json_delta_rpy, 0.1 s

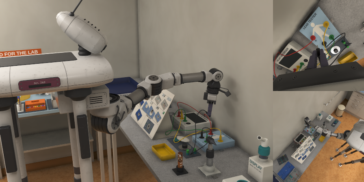R 880 188 183, -9 6 -99, -53 -85 0, 11. Base. Camera -28 -1261 836, 30 91 -29, 95 -32 -3

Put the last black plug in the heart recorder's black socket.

{"arm": {"position": {"x": -3.7, "y": 11.3, "z": -0.7}, "rotation": {"roll": 1.8, "pitch": 2.1, "yaw": -5.5}, "grip": 0.00}}
